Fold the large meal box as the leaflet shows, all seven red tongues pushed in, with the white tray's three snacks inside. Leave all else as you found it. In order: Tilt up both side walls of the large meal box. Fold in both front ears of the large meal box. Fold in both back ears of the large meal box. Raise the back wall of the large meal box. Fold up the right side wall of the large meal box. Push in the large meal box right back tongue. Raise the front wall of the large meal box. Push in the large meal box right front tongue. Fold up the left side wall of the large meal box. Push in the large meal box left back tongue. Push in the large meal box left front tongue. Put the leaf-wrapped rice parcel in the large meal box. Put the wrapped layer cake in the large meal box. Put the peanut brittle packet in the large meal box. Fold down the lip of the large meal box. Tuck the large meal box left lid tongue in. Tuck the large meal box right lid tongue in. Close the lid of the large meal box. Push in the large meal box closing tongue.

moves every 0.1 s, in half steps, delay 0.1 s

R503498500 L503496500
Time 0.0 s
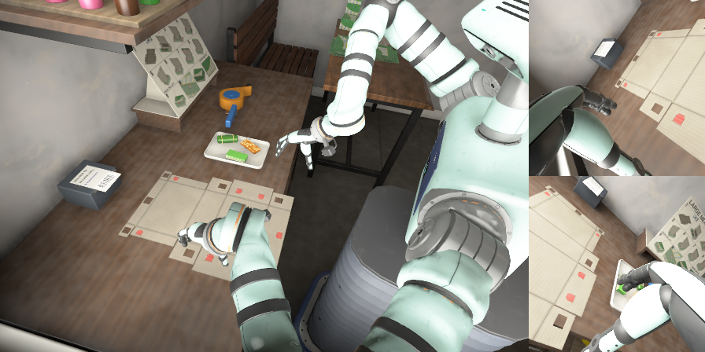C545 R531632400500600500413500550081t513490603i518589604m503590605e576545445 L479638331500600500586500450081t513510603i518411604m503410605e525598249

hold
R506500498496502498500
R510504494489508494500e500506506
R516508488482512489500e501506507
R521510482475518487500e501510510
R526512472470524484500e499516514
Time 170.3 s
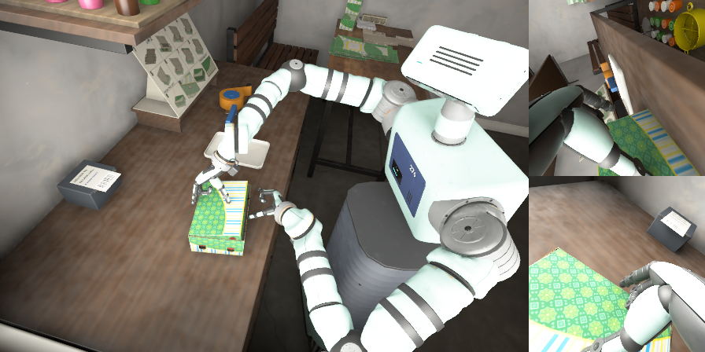C545 R475658381516593468402519505061t514489602i512589604m505536562e531597456 L507666388417549527475511404061t514511603i513412604m505464562e553642283

Rt500502500
R503508500502502499500t498502500 L502494499
R503518500500502497500t504501500 L505488496
R504514499 L503486497
R504504499t503502500 L501486502t501500500
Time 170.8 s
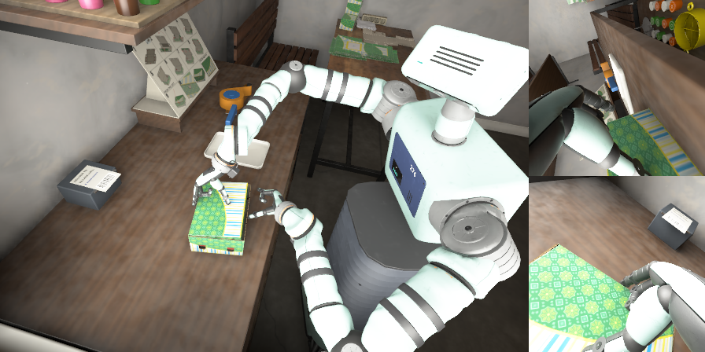C545 R475660381518593468402521506060t514490602i512589604m505536562e531598455 L507665388417549527475511404061t512511603i513412604m505464562e553641283

R504498499500500500500t501503501 L496488501t501500500
Rt500503501i501499500 L492492499
L490496501
R503498500t498503501 L489498502
Rt501502500 L490498501
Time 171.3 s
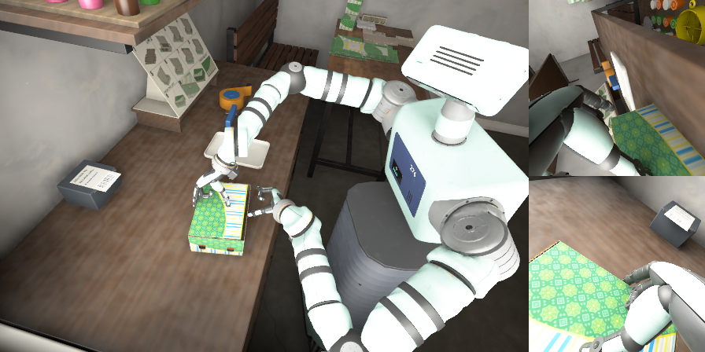C545 R475661381518593468402521506058t516492602i513589604m505536562e531598455 L505663388417549527475511404061t513511603i513412604m505464562e551639283

Rt500502500 L493498501t499500500
Rt498502500 L496498501
Rt499501501
Rt502501501
Rt502501500
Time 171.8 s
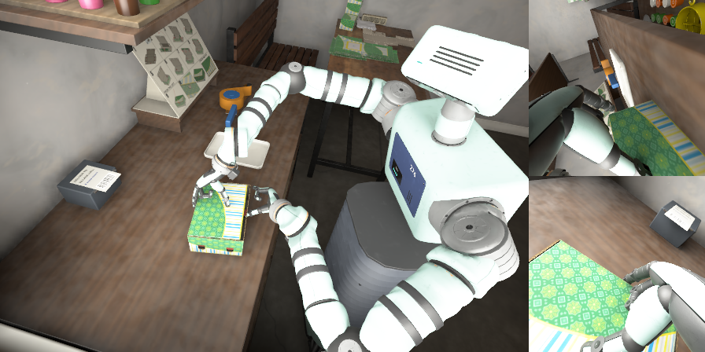C545 R475661381518593468402521506057t515493602i513589603m505536562e531598455 L503663388417549527475511404061t513511603i513412604m505464562e551639283

Rt500501500
Rt497501500i499499500 L500498500
Rt500501500i499498500 L498498501t499499500
Rt500501500i499497501 L498498501t498499500
Rt499500500i500495501
Rt497500500i500494502
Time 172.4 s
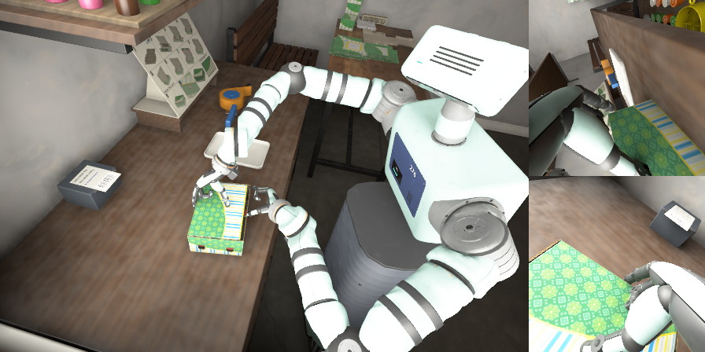C545 R475661381518593468402521506056t515493602i513588603m505536562e531598455 L502664388417549527475511404061t513510603i513412604m505464562e551639284

Ri500493502
Rt502501500i500492502
Ri500491502 L506496500
Rt502501500i501491502 L513496500
Rt499499501i501491502 L520496499
Rt495497501i501493502 L527494501
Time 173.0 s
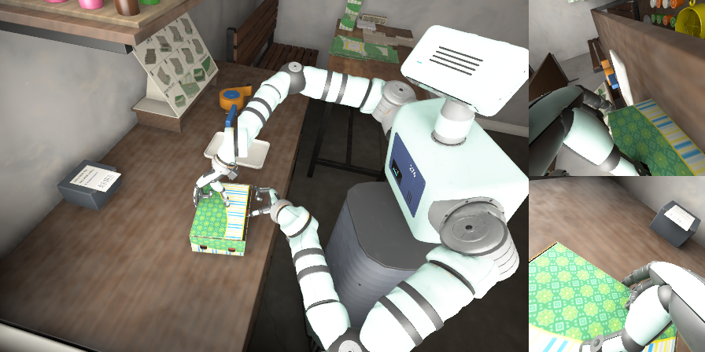C545 R475661381518593468402521506052t516493602i513580606m505536562e531598455 L505663388417549527475511404061t513510603i513412604m505464562e552640283

Rt493497501i500495501 L531478497t499500499
Rt497498500 L532450485t499500499
R500494500t500499500i500502500 L525428471500500494500
R496490501i500510498e498496491 L515420453500496484500t497500499
R493470504t501500500i500512497 L505422438500494476500t500500501
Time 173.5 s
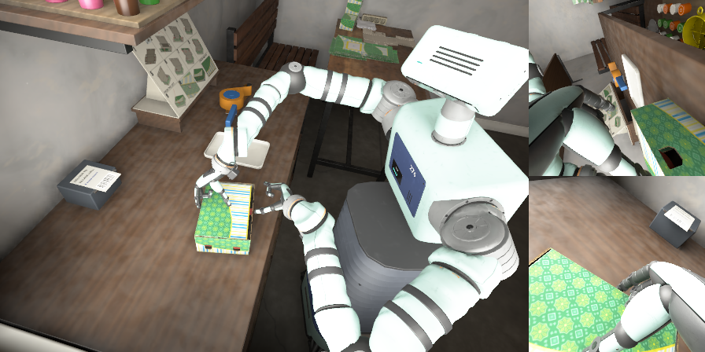C545 R474660381518593468402521506056t513489603i513579606m505536562e531598454 L511650381419553526477513404060t512510602i513412604m505464562e552629276

R495438512i500510497 L497424429501492470500t501501501
R506420529i500505499 L493424421501492467500
R523424551 L492424420500492466500
R538434568 L493436437502492472500
R548446583 L496464471
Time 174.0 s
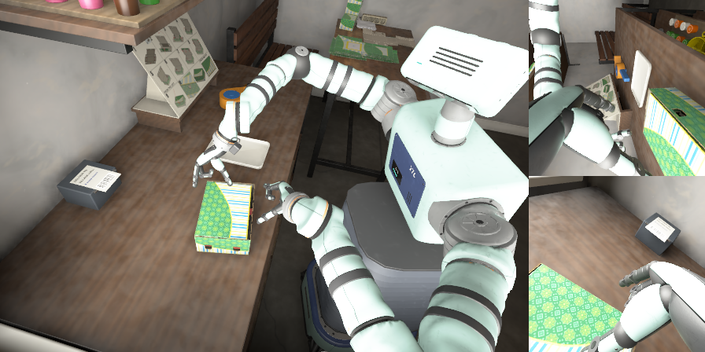C545 R478642391517593468402520506060t513490603i513589604m505536562e536587466 L510632361436573522488519402061t513511603i513412604m505464562e562597262

R553454589
R554456591
R554456588
R556456589
R546462571
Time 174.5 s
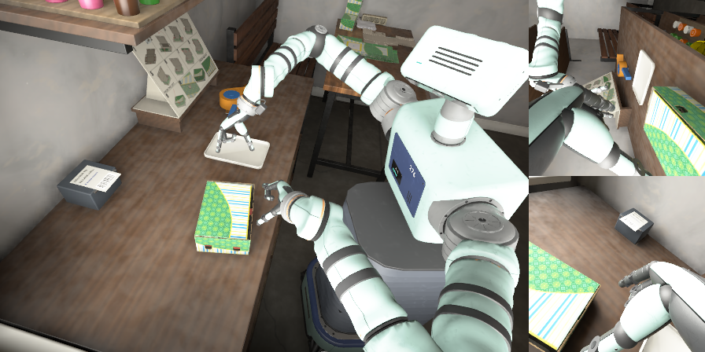C545 R492631415517593468402520506060t513490603i513589604m505536562e553581489 L509631360437574522489519402061t513511603i513412604m505464562e562596262

R524480537
hold
hold
hold
L503496500
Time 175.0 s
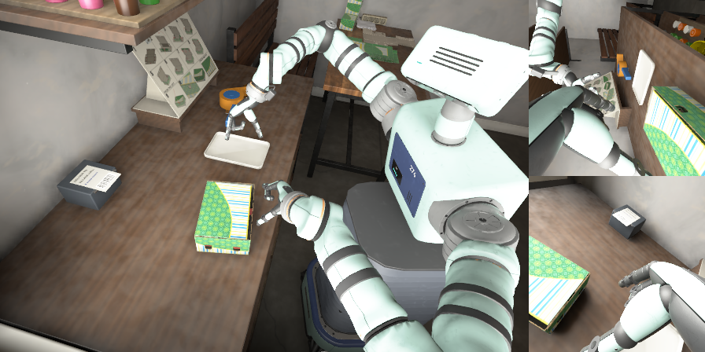C545 R495629419518593468402521506060t513490603i513589604m505536562e557580492 L509631360437574522489519402061t513511603i513412604m505464562e562596262

hold
R506496500
R503496500
hold
hold
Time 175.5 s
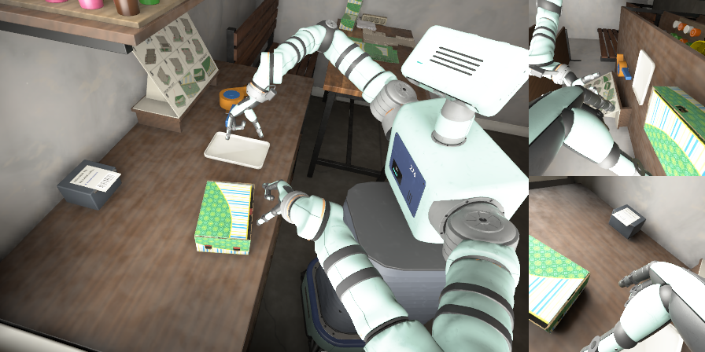C545 R495628419518593468402521506060t513490603i513589604m505536562e557580492 L509631360436574522489519402061t513511603i513412604m505464562e562596262

hold
hold
hold
hold
hold
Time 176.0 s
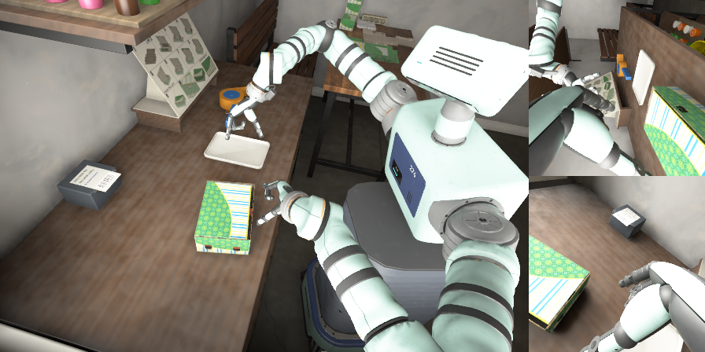C545 R495628419518593468402521506060t513490603i513589604m505536562e557580492 L509631360436574522489519402061t513511603i513412604m505464562e562596262

hold
hold
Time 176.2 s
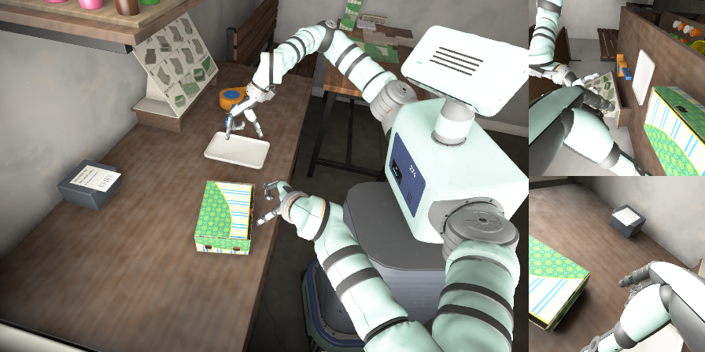C545 R495628419518593468402521506060t513490603i513589604m505536562e557580492 L509631360436574522489519402061t513511603i513412604m505464562e562596262

hold
hold
hold
hold
hold
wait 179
done
